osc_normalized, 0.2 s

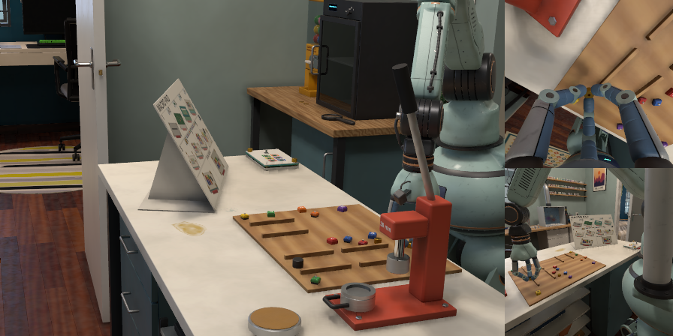R 327 360 63, 0 0 -100, 18 -98 0, 10, tips 0 -13 146, 11 6 147, -12 7 146. Base. Camera 1094 1587 590, -32 -91 -26, -95 32 2

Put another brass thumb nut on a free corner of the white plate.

[-0.019, -0.303, 0.034, 0.002, 0.004, 0.173, 1.00, 0.000, 0.000, 0.000, 0.000, 0.000, 0.000, 0.000, 0.000, 0.000, 0.000, 0.000, 0.000]
